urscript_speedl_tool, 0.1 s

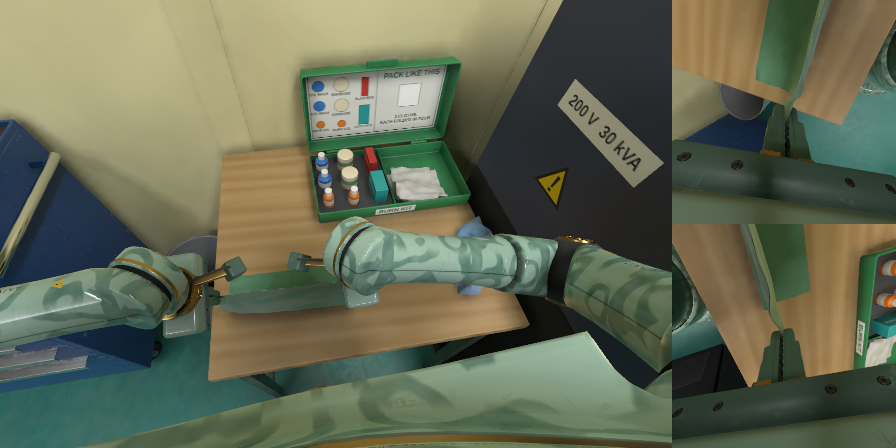R 30 518 229, -1 96 29, -16 -29 94, 2. L -218 518 190, 0 96 30, 17 29 -94, 2. Base. Head -11 56. Camera 687, 0 83 56, 100 0 0

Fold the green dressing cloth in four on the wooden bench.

speedl(in_tool([0.000, -0.054, 0.030, 0.00, 0.00, 0.00]), a=5) # right
rq_move(245) # right
speedl(in_tool([-0.004, 0.061, 0.029, 0.00, 0.00, 0.00]), a=5) # left
rq_move(245) # left
set_base([0.000, 0.000, 0.00])
set_head([0.00, 0.00])
